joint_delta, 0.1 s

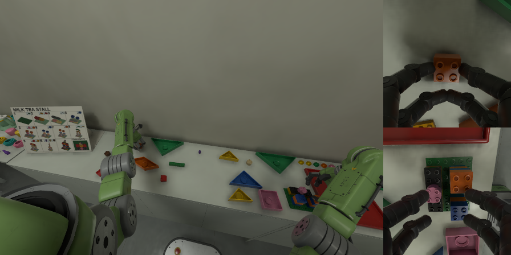R joints 40 -5 82 36 121 147 -100, 431 -489 115, 0 0 -100, -100 -2 0, 43, tips 18 -29 146, 18 30 147, -18 29 146, -18 -29 146. L joints 29 28 44 24 39 -117 87, 571 464 25, 0 0 -100, -24 -97 0, 25, tips 18 20 146, 18 -21 146, -18 -5 141, -18 5 141. Torso joints 729. Base. Camera 115 15 720, 71 13 -70, 18 -98 0

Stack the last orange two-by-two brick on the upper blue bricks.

R500500500500500500500499t500499500i500501500m500500500r500500500 L500495529494516472515485t500472486i500539480m500520488r500479488 B500500500
